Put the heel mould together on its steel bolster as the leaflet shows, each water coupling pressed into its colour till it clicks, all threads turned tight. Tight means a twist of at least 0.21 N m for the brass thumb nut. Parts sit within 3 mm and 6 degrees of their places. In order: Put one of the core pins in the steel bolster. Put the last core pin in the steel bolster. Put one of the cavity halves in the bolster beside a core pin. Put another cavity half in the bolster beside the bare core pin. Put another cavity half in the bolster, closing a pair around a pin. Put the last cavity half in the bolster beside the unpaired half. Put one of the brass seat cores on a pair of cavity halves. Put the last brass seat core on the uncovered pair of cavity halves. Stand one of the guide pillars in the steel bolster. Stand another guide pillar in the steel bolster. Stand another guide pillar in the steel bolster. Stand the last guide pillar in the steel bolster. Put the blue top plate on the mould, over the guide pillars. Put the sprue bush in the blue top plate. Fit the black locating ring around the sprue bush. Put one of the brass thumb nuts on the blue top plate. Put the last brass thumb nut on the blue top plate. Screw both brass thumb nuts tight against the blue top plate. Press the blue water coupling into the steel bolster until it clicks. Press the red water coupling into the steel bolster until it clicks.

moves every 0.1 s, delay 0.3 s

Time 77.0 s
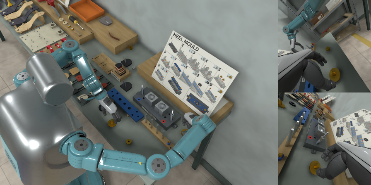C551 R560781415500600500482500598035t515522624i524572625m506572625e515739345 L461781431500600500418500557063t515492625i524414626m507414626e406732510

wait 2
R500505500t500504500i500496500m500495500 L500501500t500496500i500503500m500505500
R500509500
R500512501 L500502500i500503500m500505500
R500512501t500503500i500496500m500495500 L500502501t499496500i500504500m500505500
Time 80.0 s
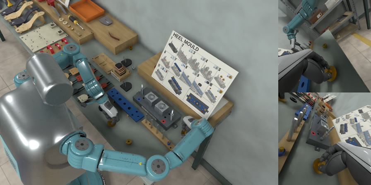C551 R560789415500600500482500598009t515533624i523556625m506557625e514743345 L461789432500600500417500556008t515468624i524444626m507446625e405738509

R494452506 L493465524500495500500i499506498e480474514
R490451510t500510497i499495498 L491464533500494500500t501489497m499504499
R485455515t500511497i499494498m500495498e502481506 L490466536500494500500i498507498m500504498
R479462521e501483507 L489467537500493500500t502489497i498508498m500505498
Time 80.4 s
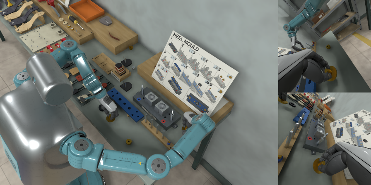C551 R559777416500600500482500598009t515533624i523557626m506557625e515739345 L460780436500600500416500554008t515468624i524444626m506446625e403734511

R474469527 L489467537500493500500t502489497i498509497
R469480531 L490467537500493501500
R466488534 L490468538500493501500
R465497535501500500500 L490470537500493500500
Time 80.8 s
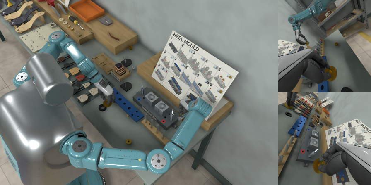C551 R552759423500600500482500598008t515534624i524556625m506557625e516732348 L455765451501600500411501545007t515467624i524444626m506447625e390724518

R466504535 L490475534501493500500
R470516531e500505512 L493489525
R476526525 L496503514500498501500
R485528514 L499507506
